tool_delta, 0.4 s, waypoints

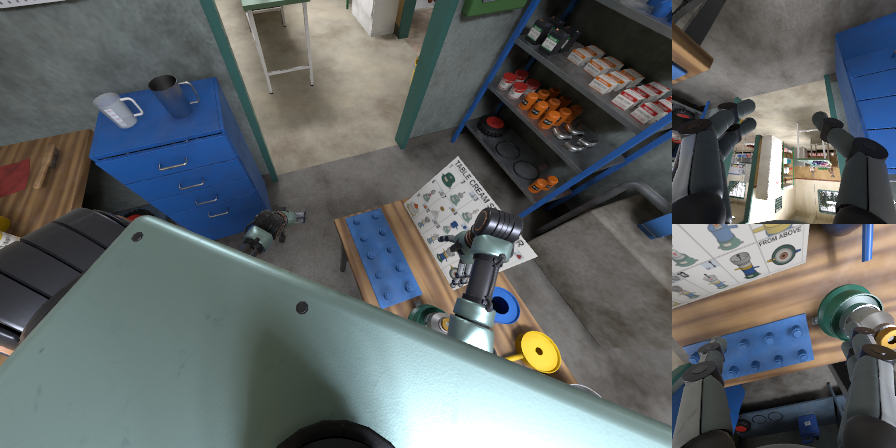R 357 682 217, -1 100 -2, 10 -2 -99, 126, tips 0 -75 146, 12 74 147, -12 74 146. L -176 767 432, 7 80 60, -99 0 12, 63, tips 0 41 146, 12 -39 147, -12 -39 147. Base. Camera 904, 0 89 45, 100 0 0

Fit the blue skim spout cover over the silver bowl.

R608602531500500499500t500500500i500499500m500500500 L500500500500500500501t500500500i500500500m500500500 B500500500
